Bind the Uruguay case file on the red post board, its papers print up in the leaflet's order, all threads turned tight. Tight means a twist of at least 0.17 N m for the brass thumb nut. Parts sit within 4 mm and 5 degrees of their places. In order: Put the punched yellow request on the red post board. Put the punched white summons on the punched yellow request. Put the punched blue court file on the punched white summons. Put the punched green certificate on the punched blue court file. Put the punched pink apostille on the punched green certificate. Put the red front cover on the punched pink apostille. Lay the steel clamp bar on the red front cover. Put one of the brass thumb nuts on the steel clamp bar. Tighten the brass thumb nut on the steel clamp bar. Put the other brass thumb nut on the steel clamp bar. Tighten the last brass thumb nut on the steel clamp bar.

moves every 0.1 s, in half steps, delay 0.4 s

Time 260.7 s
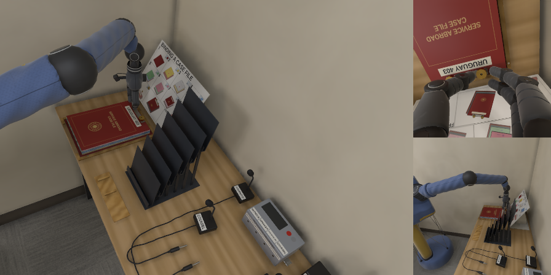C547 R458733508500600499458500591028t500474676i515524678m485525678e432616403

R497496498501396498500e480482518
R498494499502392501500
R498496499502394501500
R498496499502404501500
R497496498500414500500
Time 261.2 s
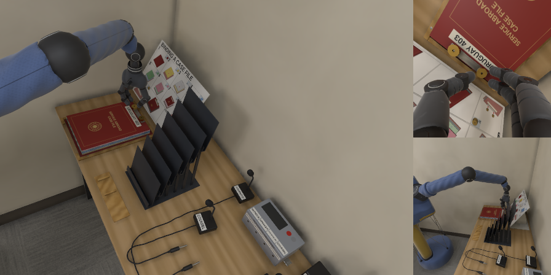C547 R458733508500600500404500527028t500474676i515524678m485525678e429610405

R497494498503412500500e487494515
R497496498503398500500
R498498496502388501500
R496496499502384501500
R496494499502384501500
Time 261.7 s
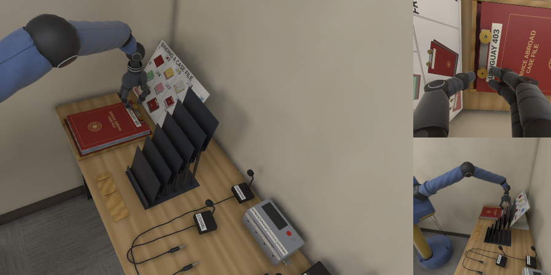C547 R458733508500600499426499433028t500474676i515524678m485525678e422601408

R497494498503384500500
R498496496503384500500
R498496496502384501500e467490528
R496498495502386501500
R498500496502384501500
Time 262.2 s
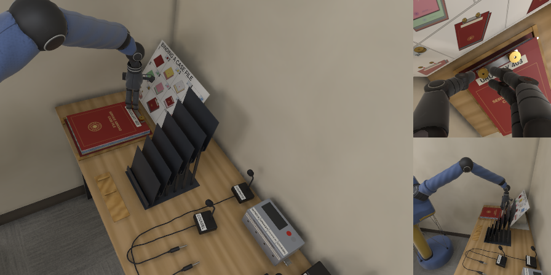C547 R458733508500600499520499402028t500474676i515525678m485525678e413593413

R498502496502390501500
R498504496502396501500
R499508494502408501500e485516524
R498510496502444501500e507522510
R500510497502480501500e518524503
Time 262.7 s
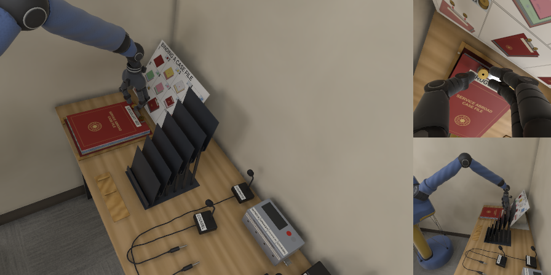C547 R457734508500600499596500471028t500474676i515525678m485525678e402587420

Re515522503
hold
hold
hold
hold
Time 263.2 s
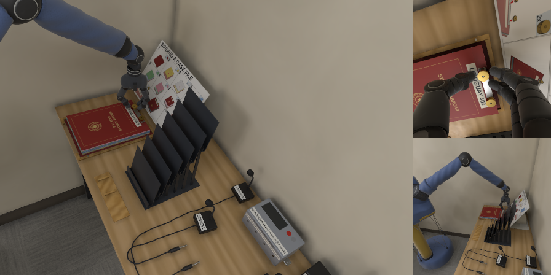C547 R457737508500600500597500524028t500474676i515525678m485525678e400588422

hold
R497498498t500508500i500493500m500492500
R497500498t500501500i500499500m500499500
Rt500506498i500496499m500495499
R500496497500508500500t500504500i500496500m500495500
R498496499498548499500t500503501i500497501m500496501
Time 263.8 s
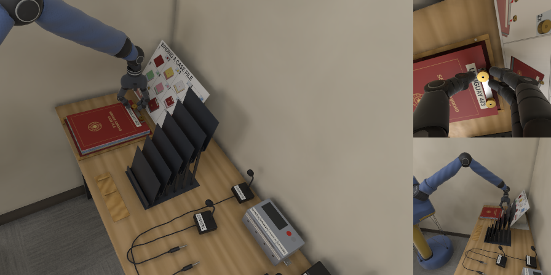C547 R457737508500600500597500524028t500474676i515524678m485524678e400588422

R498496499498590499500t500497501i500497501m500496501
R500496500500610497500i500496500m500500499
R500498500500616497500t500505499i500497499m500497499
R497496500498616499500t500513496i500494497m500493497e550542479
R496496499500616500500t500518494i500491496m500488496
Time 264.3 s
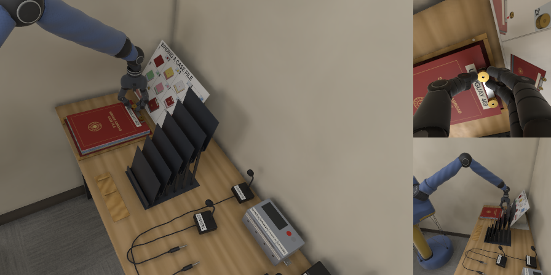C547 R457737508500600499600500500016t500480677i515519678m485518678e404589420

R498496499498616499500i500490496m500488496
R498494499498616499500i500489496
R498494499498616499500m500489496
R498494499498616499500
R498494499498614499500
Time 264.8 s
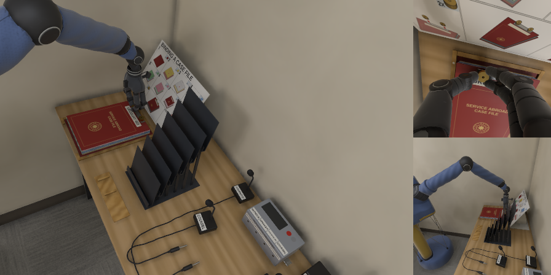C547 R458738508500600500549500413011t500482676i515516677m485515677e416596413

R497494498498610499500
R497494498498610499500e528552495
R497494498498610499500
R497494498500608500500t500514494i500491496m500491496
R496492499500606500500
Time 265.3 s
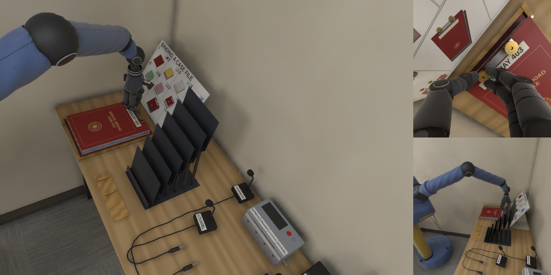C547 R458738508500600500447500415011t500482676i515516677m485515677e425605408

R496492499498606499500
R496492499498606499500
R494492501500604500500
R494492501500602500500
R494492501500600500500e509540509
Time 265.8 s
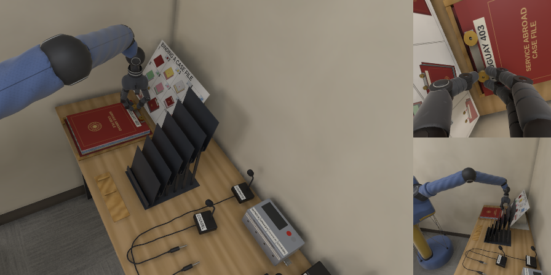C547 R459738507500600500401500490011t500481676i515515677m485514677e431613404

R494492501500600500500
R496492502500600500500
R495492504500600500500
R495492504500602500500
R495492504501600498500
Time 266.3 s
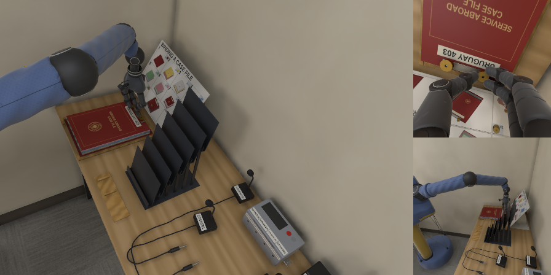C547 R458738507500600499442501581011t500481676i515515677m485514677e435622402

R495492504501600498500t500516494m500491497e503528507
R495490504500600500500e501530508
R496490505502602501500
R496492505501596498500
R496492505501562498500
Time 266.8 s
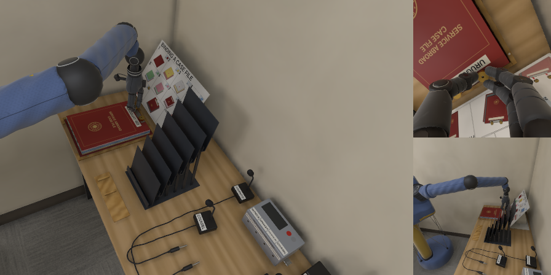C547 R458738507501600499531501595011t500481677i515515677m485514677e437627401

Rt500515494i500492498m500492497
R498492503502504501500
Ri500493498
R498492503t500512496i500494498m500494498
Rt500504498i500498499m500498499
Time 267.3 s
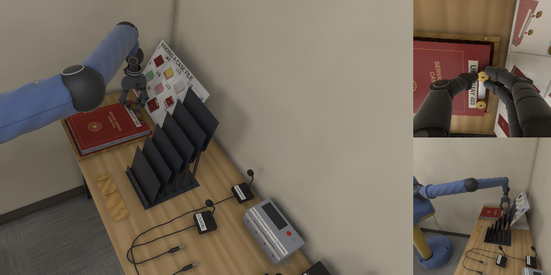C547 R458738507500600499587500550011t500481677i515515677m485514677e438631401

R498490503t500499500i500501500m500501500
Rt500498500i500502500m500502500
Rt500498500i500503500m500503500
Rt500497500i500505500m500504500
Rt500495499i500507500m500508500
Rt500497499m500509500
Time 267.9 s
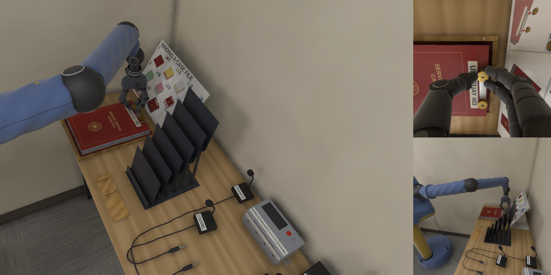C547 R458738507499600499588501548013t500479677i515515678m485515678e438631401

Ri500504500m500506500
Rm500502500
Rm500499500e493498510
R497490498m500499500
R497482498500496500500e490486510
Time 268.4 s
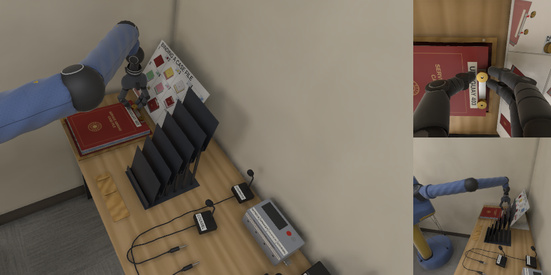C547 R458737508500600500588501548027t500474677i515523678m485524678e438631401

R497480498500462500500e488482513
R498480499501424498500e488482513
R500486497501404498500
R499492494500400500500
R498494496500398500500
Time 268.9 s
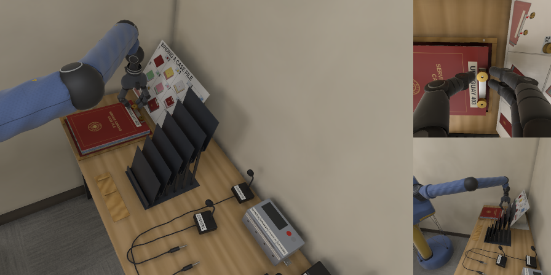C547 R457735507500600500585501552028t500474676i515524678m485525678e437627401

R498496499500400500500
R498496499502400501500e487490518
R500496497502400501500
R500496497502398501500
R500494497500398500500
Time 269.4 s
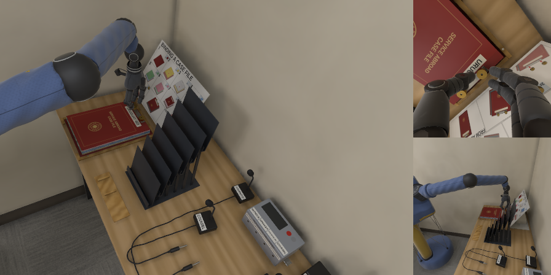C547 R458734507500600500513500599028t500474676i515524678m485525678e435620402

R498496499501396498500
R498496499501396498500e483484517
R497496498500396500500
R500496497502394501500
R498496499502392501500
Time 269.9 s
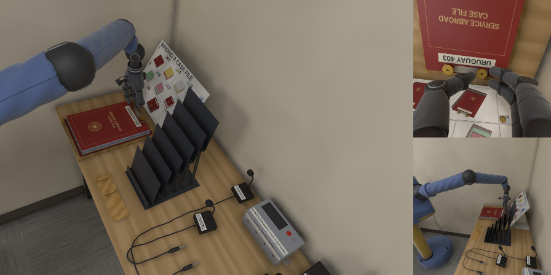C547 R458734508500600500428500569028t500474676i515524678m485525678e431613404

R497496498502390501500
R496494499503390500500
R497496498501394498500e478486521
R498496499500404500500
R498498499502412501500
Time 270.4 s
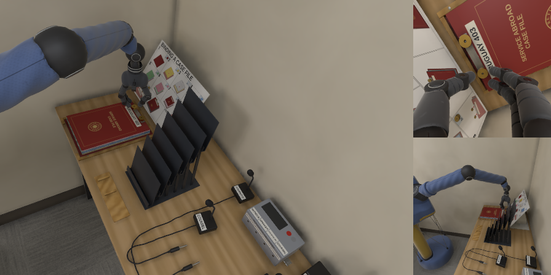C547 R458734508500600500403500477028t500474676i515524678m485525678e426605407

R497496498502410501500
R496496495502400501500
R497494498502390501500e470484525
R497494498503384500500
R497496498503384500500
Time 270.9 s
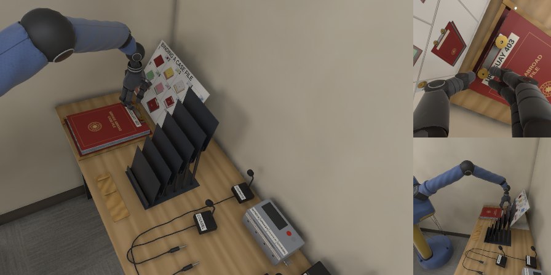C547 R458734508500600499451499413028t500474676i515524678m485525678e421600409

R498496496502386501500
R498496496502386501500
R496500495502384501500
R496502495502388501500
R498506496502396501500
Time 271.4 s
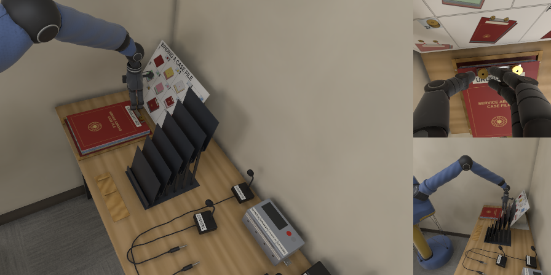C547 R458734508500600500557499418028t500474676i515524678m485525678e409590416

R500508497502406501500e487518525
R500510497502440501500e507524510
R500508497502476501500e518524503
R498504496e515520503
R497498498
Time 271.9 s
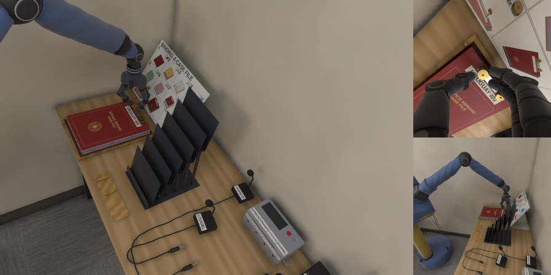C547 R457735508500600499600500506028t500474676i515524678m485525678e399587423

hold
hold
hold
Rt500503500i500498500m500497500
Rt500510500i500490500m500489500
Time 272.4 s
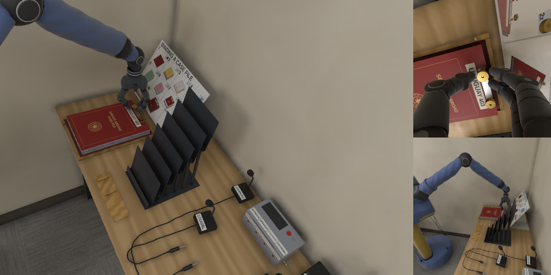C547 R457737508500600500597500525028t500474676i515524678m485525678e400588422

R498496499t500504499i500497499m500497499
Rt500501500i500499500m500499500
Ri500496501
Ri500497501m500501500
Ri500495500
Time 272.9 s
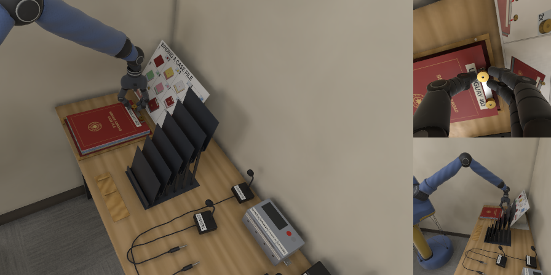C547 R458737508500600500597500524018t500479677i515518678m485520678e400588422

Rt500504498i500497498m500497499
Rt500510497i500494497m500493498
Rt500509497i500495498
hold
Rt500509497i500494498m500495499
R500496497500506500500t500511496i500492497m500494498
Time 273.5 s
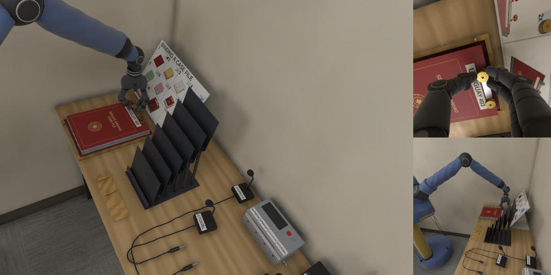C547 R458737508500600500597500524016t500479676i515516678m485519677e400588422

R498496499500544500500t500513495i500491496m500493497
R500496500498588499500t500514494i500490496m500491497
R500494500498612499500t500516493i500489495m500490496
R500494500500616497500t500517493i500488496m500489496
R500494500500616497500i500489496
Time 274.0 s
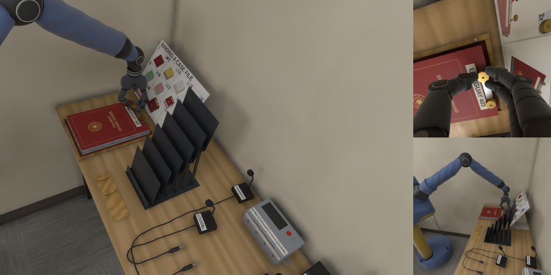C547 R457738508500600500598500520012t500481676i515515677m485516677e402589421

R498494499498616499500i500488496m500489496e548546481
R498494499498616499500
R498494499498616499500
R498494499498616499500
R498494499498614499500
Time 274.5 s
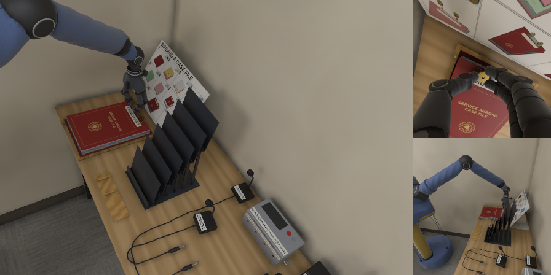C547 R458738508500600500567500426011t500482676i515514677m485516677e413595414

R498494499498614499500
R498494499500612500500
R496494499500610500500
R496492499498610499500e524550498
R496492499498608499500
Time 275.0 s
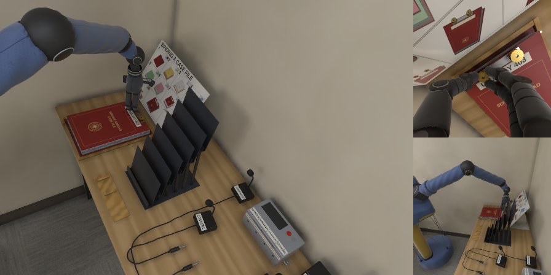C547 R458738508500600499467499405011t500482676i515514677m485516677e423604409

R496492499500606500500
R494492501500604500500
R496492502500604500500
R496492502498606499500
R495492504498604499500
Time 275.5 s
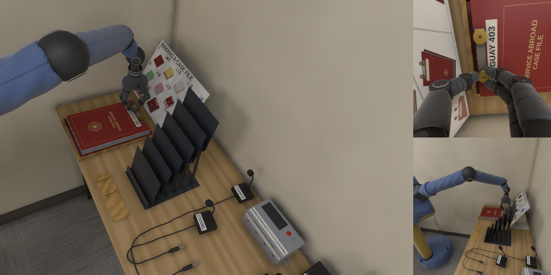C547 R459738507500600499405500469011t500482676i515515678m485516677e429612405

R495492504501604498500
R495492504501604498500t500516493i500489495e509534501
R496492502500602500500e508536503
R496492505500602500500e503532510
R496492505501600498500i500490496e503526507
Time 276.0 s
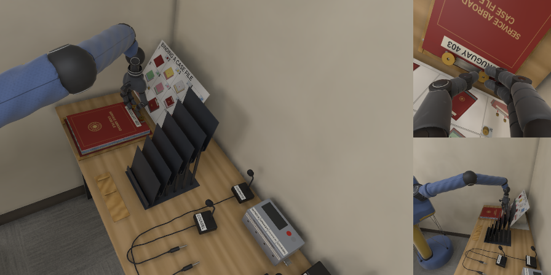C547 R458738507500600499427501568011t500481676i515514678m485516677e434620403

R496490505501602498500e501526508
R496490505500602500500
R496492505500602500500
R496490505501602498500
R498490503501596498500
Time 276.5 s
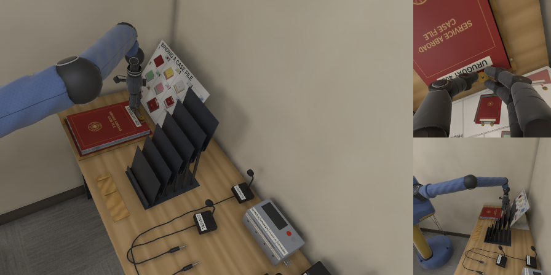C547 R458738507500600499512501599011t500481676i515513677m485515677e437627401

R498490503503562500500
R499490504503526500500i500492497
hold
R498490503500500500500
hold
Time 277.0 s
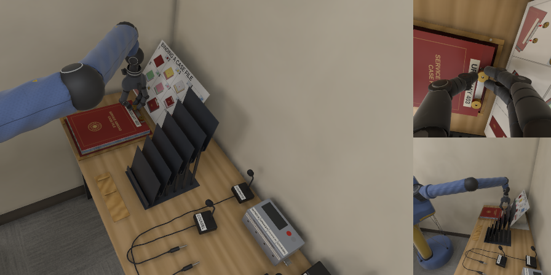C547 R458738507500600499585501553011t500480676i515513677m485515677e438630401

hold
Rt500514494i500494497m500491496
Rt500505498i500498499m500497499
Rt500499500i500501500m500501500
Rt500498500i500502500m500502500
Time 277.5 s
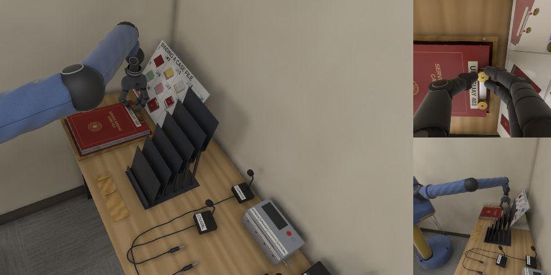C547 R458738507499600499588501548012t500480676i515513677m485516677e438630401

Rt500498500i500503500m500503500
Rt500497500i500504500m500504500
Rt500495499i500509500m500505500
Rt500496500m500505501
Rt500499500
hold
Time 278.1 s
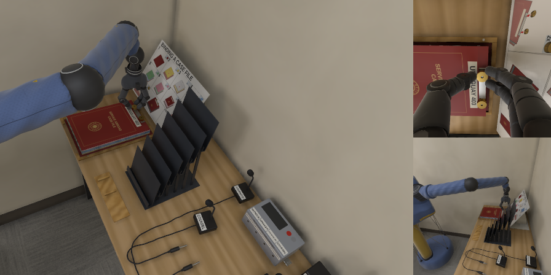C547 R458737508500600500588501548019t500476677i515516678m485519677e438630401

hold
R498490499m500501500e493496510
R498484499500496500500e490488510
R497484498500464500500
R498490496501426498500
R500496497501404498500
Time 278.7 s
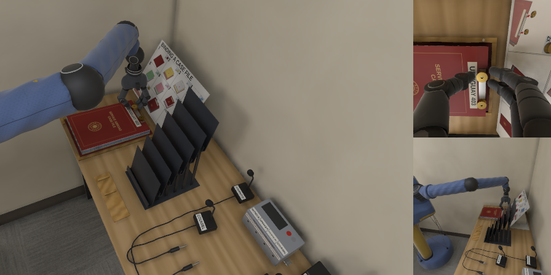C547 R458737508500600500588500548028t500474676i515524678m485524678e438629401

R498500496500398500500
R498502496500412500500
R500504497502450501500
R500506497500484500500
R500504497500498500500
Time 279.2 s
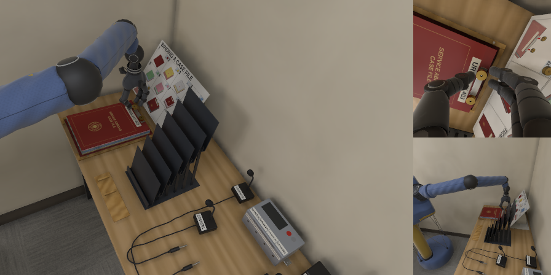C547 R458735508500600500557500582028t500474676i515524678m485524678e436625402

hold
hold
hold
R496496495t500505500i500496500m500495500e493498510
R494498491e494494508
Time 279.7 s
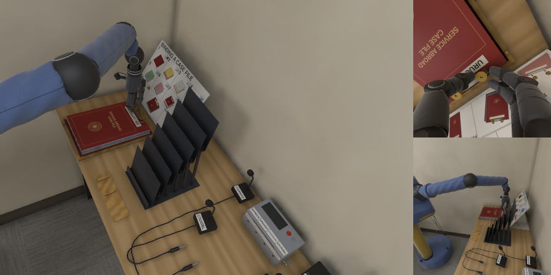C547 R458738508500600500519500598028t500474676i515524678m485524678e435623402

Rt500505500m500495500e494496508
R496496495500504500500t500505500i500496500m500495500
R497496498500524500500t500505500m500495500e488494516
R497496498500546500500t500499500i500496501m500499500e482478519
R496496499500556500500t500499500i500496501e484486518
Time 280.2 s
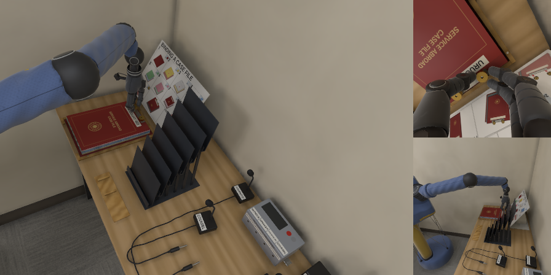C547 R458738507500600500519500598022t500477676i515521678m485521678e435621402

R497496498500558500500t500505498i500499499m500495498
R500496497500560500500t500514495i500493497m500488496
R500496497500560500500t500521491i500488494m500482493
R497496498500558500500t500522491i500486494m500482493
R498494499498554499500e496510509
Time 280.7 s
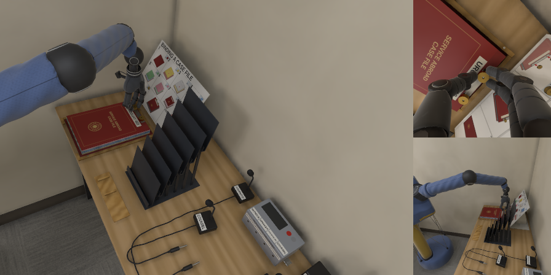C547 R457738507500600500550500587017t500479677i515516678m485520679e433617403

R498494499498534499500t500520491m500482493
R498494499501514498500
hold
hold
R500494497500500500500t500516493i500491496m500486495
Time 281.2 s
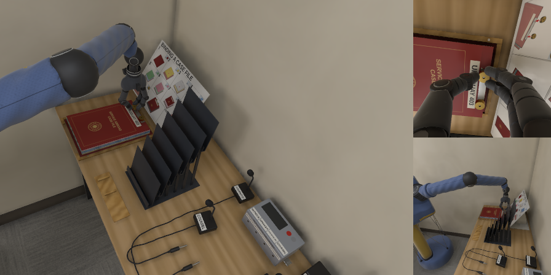C547 R457738507500600499586501551010t500483676i515514677m485517678e434619403

Rt500505498i500497499m500495499
Rt500499500i500501500m500501500
Rt500498500i500502500m500502500
Rt500497500i500503500m500503500
Rt500497500i500504500m500504500
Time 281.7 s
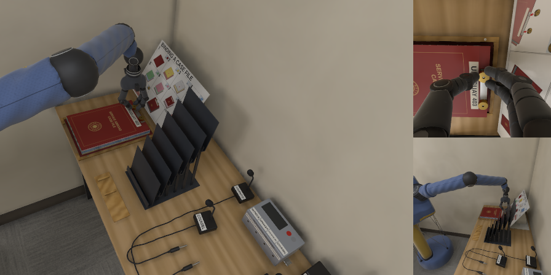C547 R457738507500600500587500549010t500483676i515514677m485517678e434620402

Rt500494500i500508501m500505500
Ri500509501
Rt500497500i500506500
Ri500502500
R497494498
